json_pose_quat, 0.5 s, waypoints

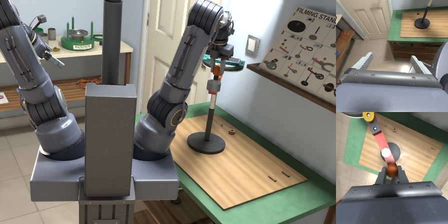R 345 -449 1178, 16 -14 -98, -65 -76 0, 30. L 371 205 1194, 46 -61 -64, -87 -45 -20, 110. Base. Camera -1136 33 1717, 88 -18 -44, -15 -98 10
{"right": {"position": [0.345, -0.449, 1.178], "rotation": [0.039, 0.932, -0.345, 0.103], "gripper": 0.030}, "left": {"position": [0.371, 0.205, 1.194], "rotation": [0.136, 0.750, -0.509, 0.400], "gripper": 0.110}, "base": [0.000, 0.000, 0.000]}

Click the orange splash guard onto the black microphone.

{"right": {"position": [0.345, -0.449, 1.172], "rotation": [0.039, 0.932, -0.345, 0.102], "gripper": 0.000}, "left": {"position": [0.371, 0.205, 1.193]}}
